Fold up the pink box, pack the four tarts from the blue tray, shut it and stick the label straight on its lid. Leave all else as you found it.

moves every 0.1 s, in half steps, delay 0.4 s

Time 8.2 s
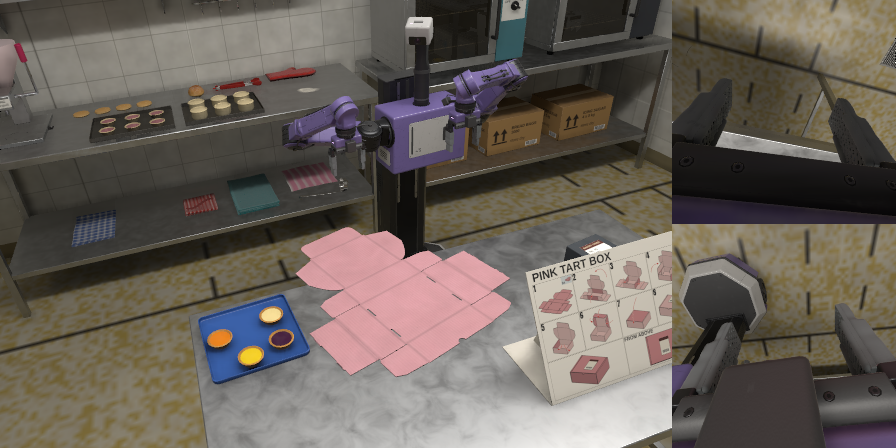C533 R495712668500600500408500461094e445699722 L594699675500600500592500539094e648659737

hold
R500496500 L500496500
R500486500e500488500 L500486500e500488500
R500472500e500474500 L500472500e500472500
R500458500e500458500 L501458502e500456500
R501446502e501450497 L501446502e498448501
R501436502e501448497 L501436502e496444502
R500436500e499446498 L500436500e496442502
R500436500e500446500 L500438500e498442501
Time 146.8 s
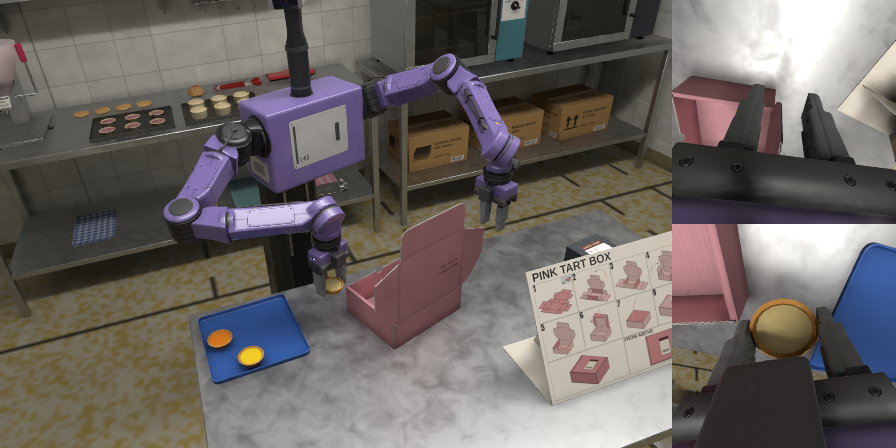C533 R484721521500600500428500431060e400666523 L587695544500600500559500420038e570619624

R608504573e611506518
R608504577499500498500e610504525
R602504575e606502532
R586504565e591502532
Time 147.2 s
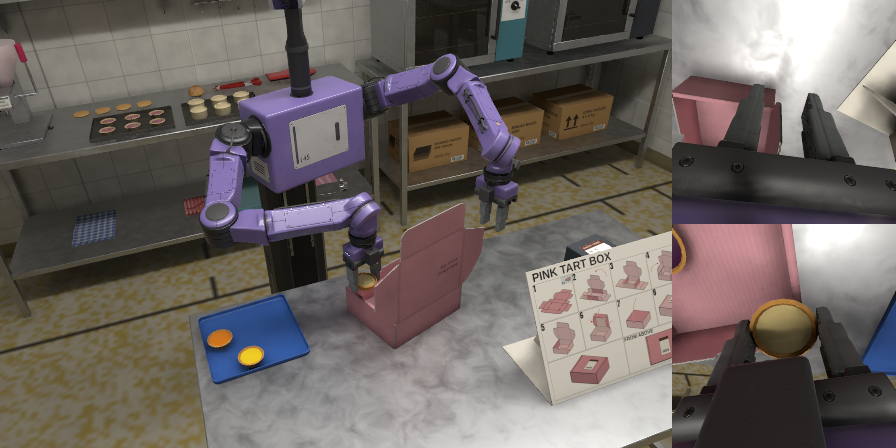C533 R505722526499600501420500441060e421669522 L587695544500600500559500420038e570619624

R568502550e569502529
R541500529
R518500514
hold
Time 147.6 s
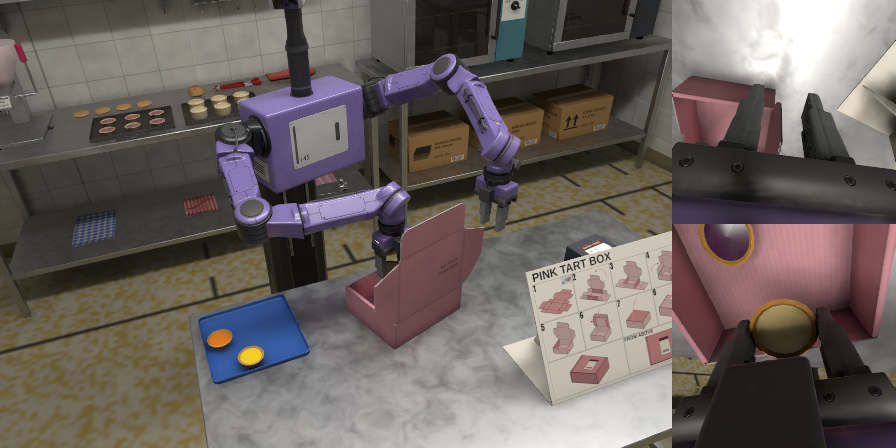C533 R523723538499600500419500441060e441669526 L587695544500600500559500420038e570619624

hold
hold
hold
R500530500
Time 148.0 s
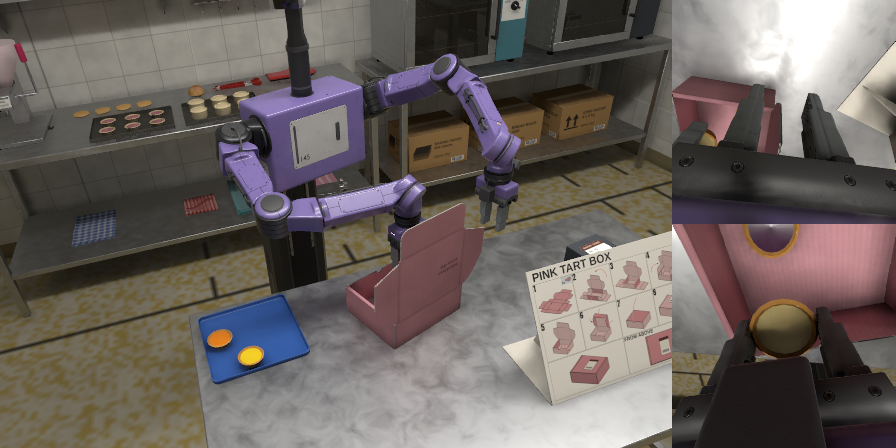C533 R532723545500600500419500441060e450669530 L587695544500600500559500420038e570619624

R500560500e499532512
R500592500e498548519
R500606500e500554522
R500600500e500548522
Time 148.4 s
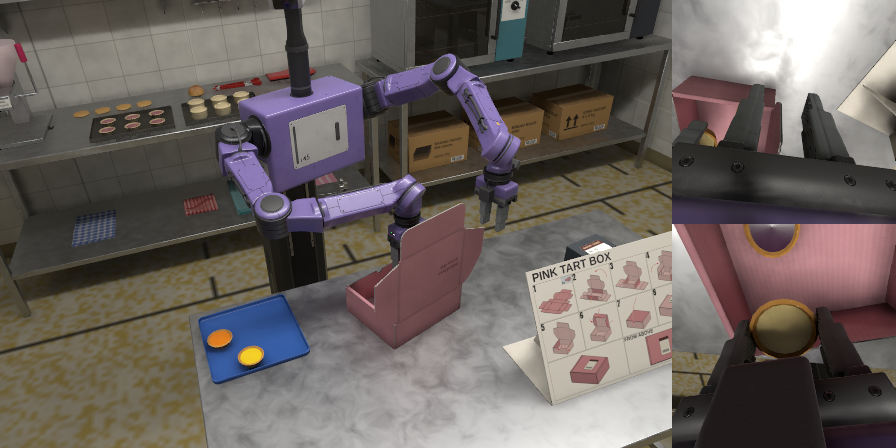C533 R532723545500600500419500441060e450669530 L587695544500600500559500420038e570619624

R500584500e501538520
R500560500e501526515
R498542501e501518511
R498526501
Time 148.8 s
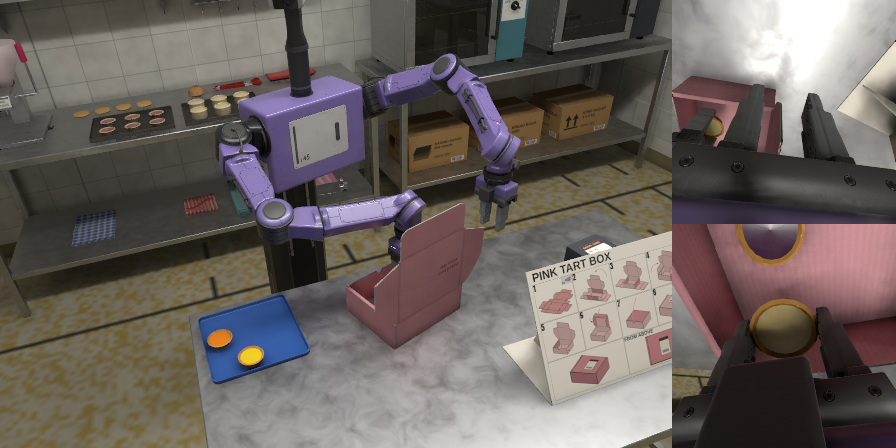C533 R532738545500600500419500441060e450678533 L587695544500600500559500420038e570619624

R500514500
R500506500
R500502500500500500516
hold
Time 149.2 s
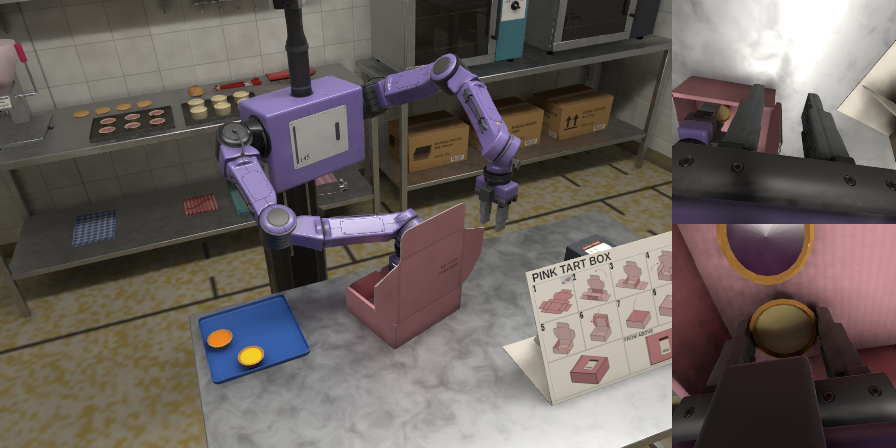C533 R532748545500600500419500441060e450681535 L587695544500600500559500420038e570619624

hold
hold
R500496500
R500482500
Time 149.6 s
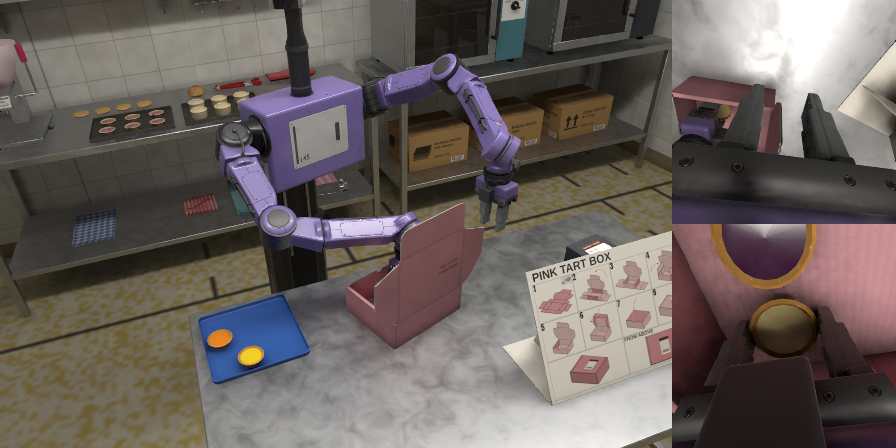C533 R532750545500600500419500441076e450682536 L587695544500600500559500420038e571619624

R500464500
R500442500e498478486
R499424498500502500500e496472482
R496402497500504500500e496460478
R488386493500506500500e491446471
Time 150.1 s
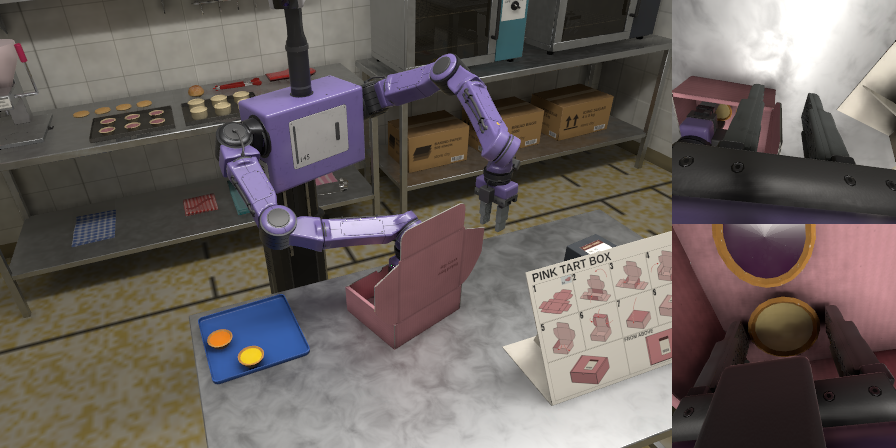C533 R532748545500600500419500441076e450681535 L587695544500600500559500420038e570619624

R463392473500506500500e464446462
R434414454501506502500e437454457
R409450435501506502500e410474459
R395478424501506502500e395486466
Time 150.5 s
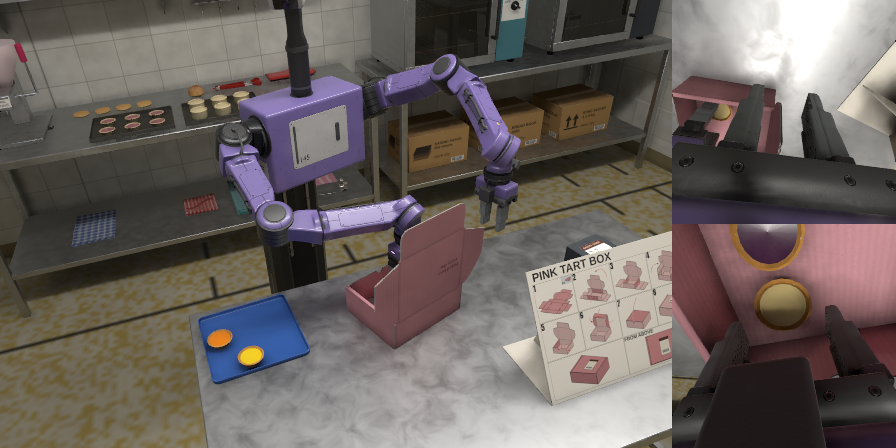C533 R532735545501600500419500442076e449677532 L587695544500600500559500420038e570619624

R389496420e386496474
R386504419501504502503e383496482
R383504423501506502500e382494490
R381504426e384490498
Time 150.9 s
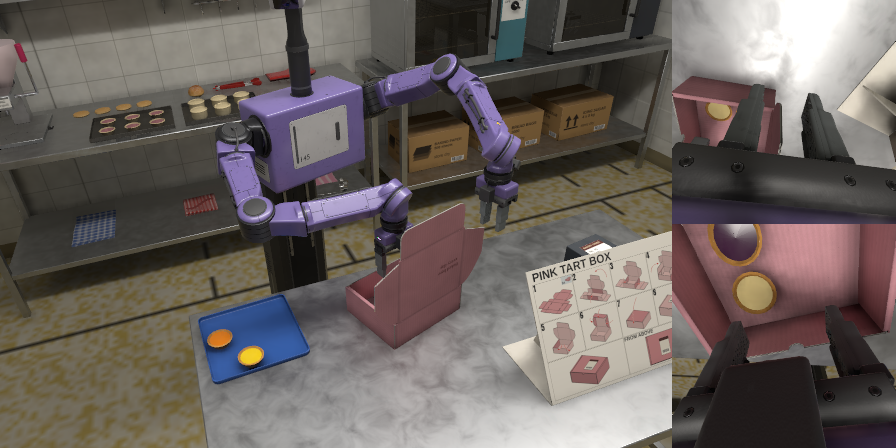C533 R521721537501600500417501445076e440669526 L587695544500600500559500420038e571619624

R376502430501506502500e381486506
R374502436e383484514
R372502441501506502500e386482521
R371502444e388480529
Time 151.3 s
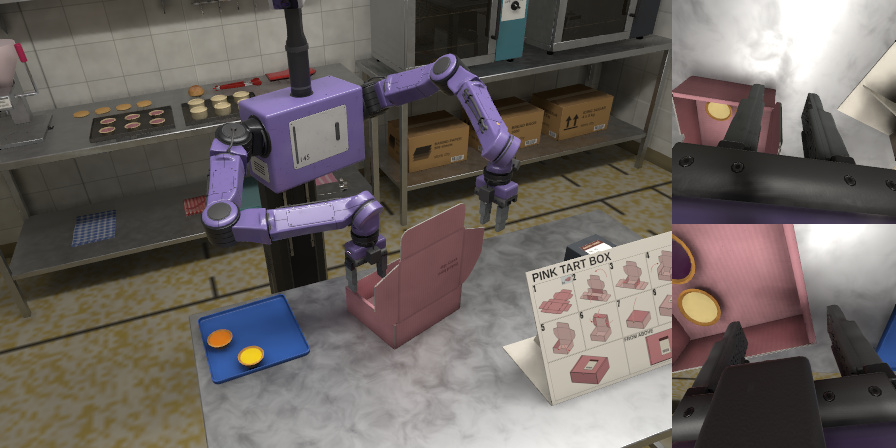C533 R502721523501600500415501447079e420668522 L587695544500600500559500420038e571619624

R372500446498506501500
R370500446
R372500446500506500500
R372500446501506502500
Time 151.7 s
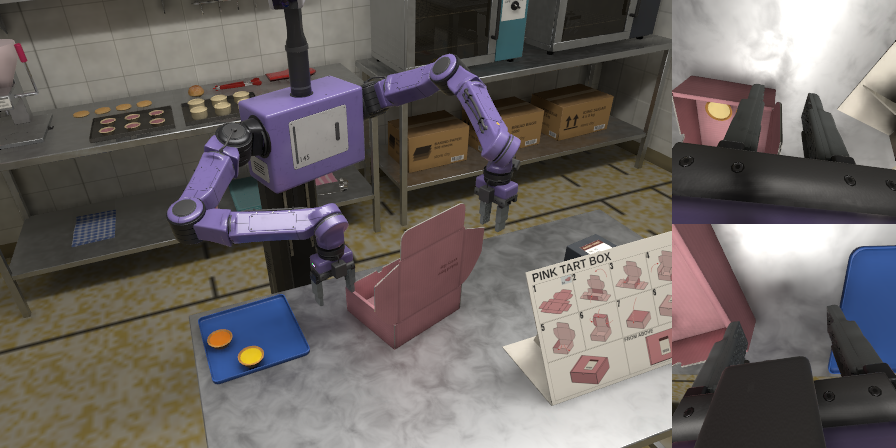C533 R481722512501600500414501450079e400666523 L587695544500600500559500420038e571619624

R372500446
R373504447501504502500
R381522450500504500500
R393542456500504500500
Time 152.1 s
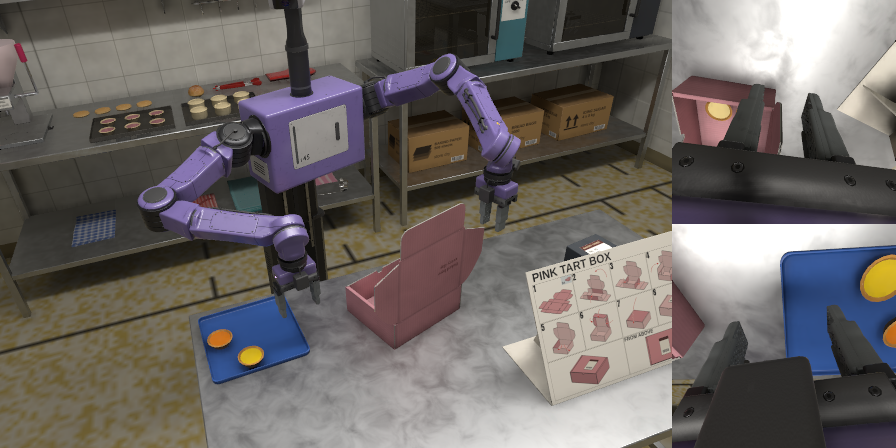C533 R456722501501600500412501453079e378658532 L587695544500600500559500420038e571619624

R425558469
R458562482
R486544493
R497524499
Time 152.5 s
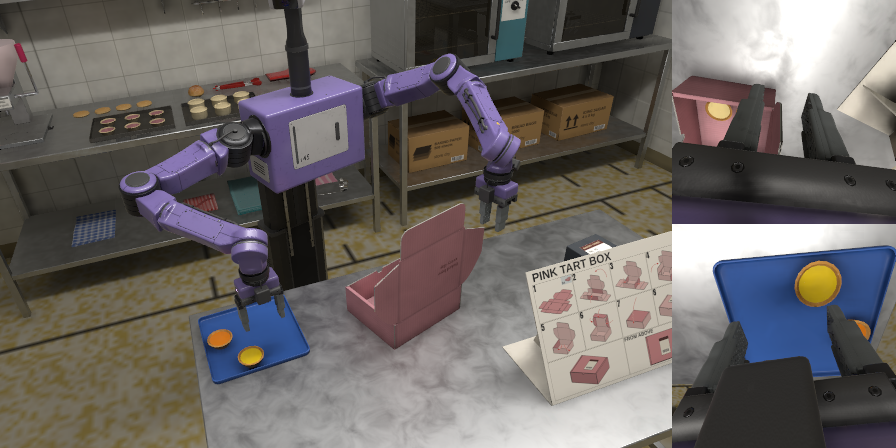C533 R435725493501600500411501455079e368653539 L587695544500600500559500420038e571619624

hold
hold
hold
hold
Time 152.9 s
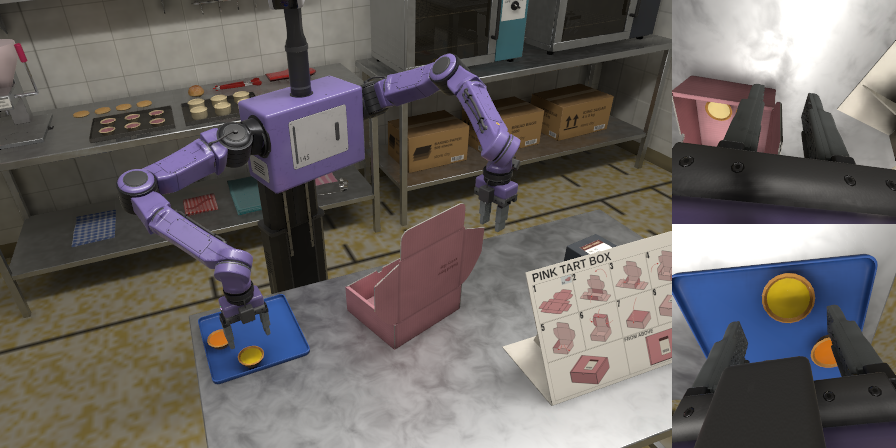C533 R430733490501600501411501455079e367653540 L587695544500600500559500420038e570619624

R495528498
R489558496
R490574498
R495572498e514524491
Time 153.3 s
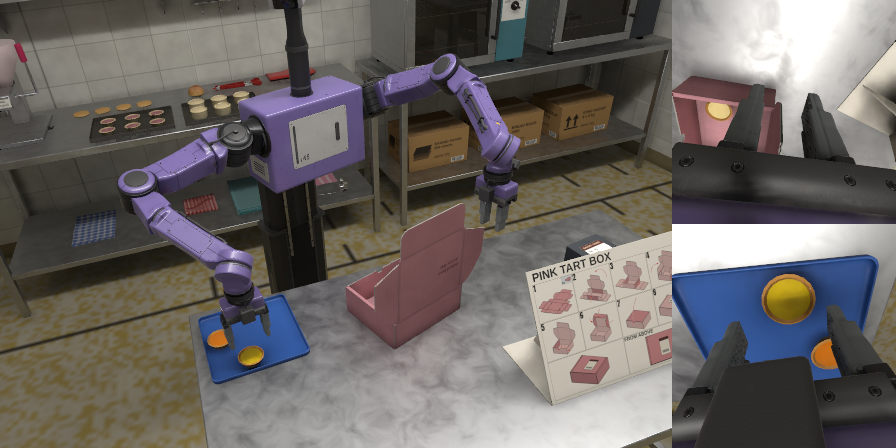C533 R430733490500600500411500455079e367653540 L587695544500600500559500420038e570619624

R498556501e509524496
R498542501
R501526502
R500514500498502501500
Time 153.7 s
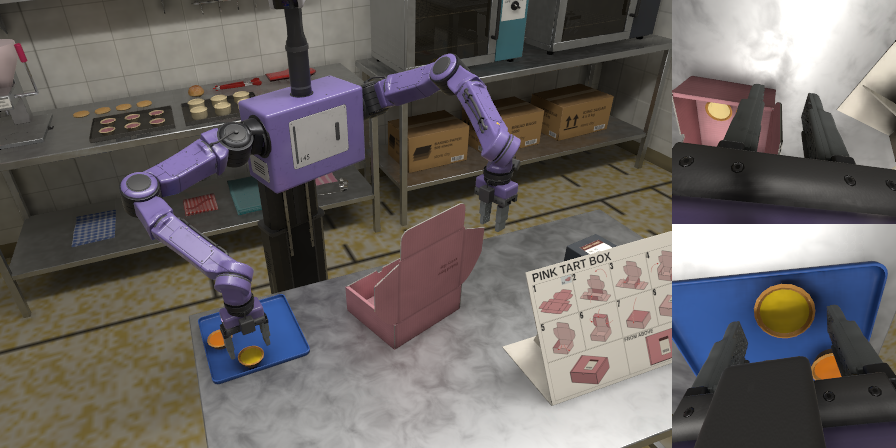C533 R429742490500600500411500455079e368655539 L587695544500600500559500420038e570619624

hold
hold
hold
R500500500500500500482
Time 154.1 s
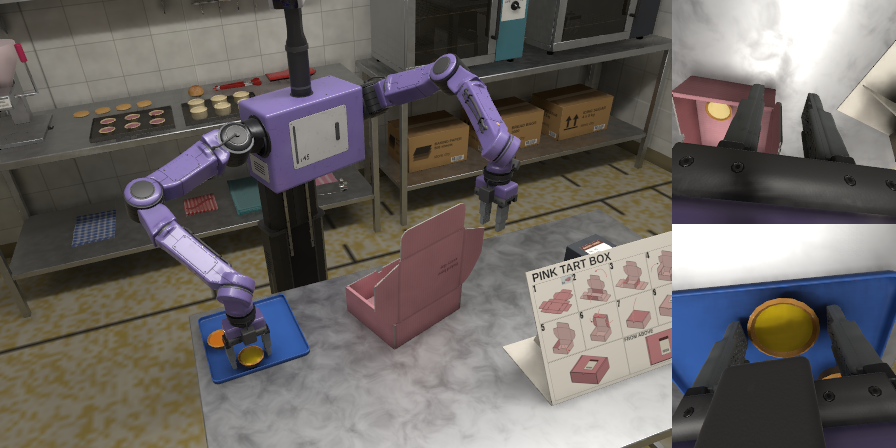C533 R429749490500600500411500455079e370658538 L587695544500600500559500420038e571619624

hold
hold
R500500500500500500497
hold
hold
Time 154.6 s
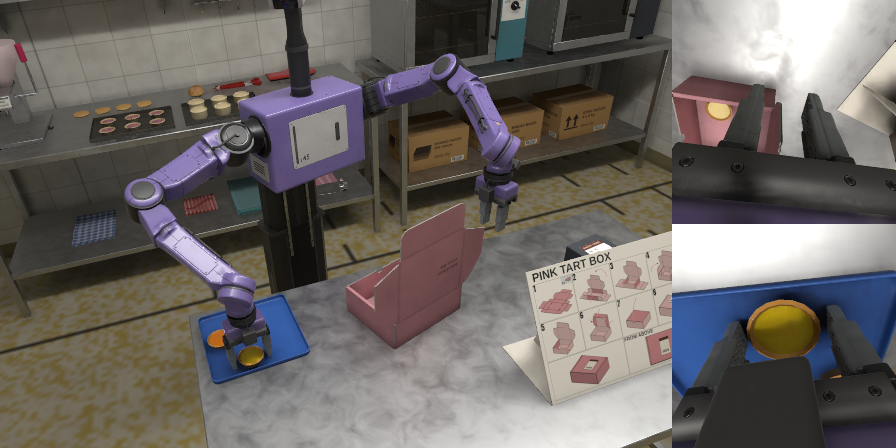C533 R429750490500600500410500456067e370659538 L587695544500600500559500420038e571619624

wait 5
R500490500
R500476500
R500448500500498500500
R501424502500496500500
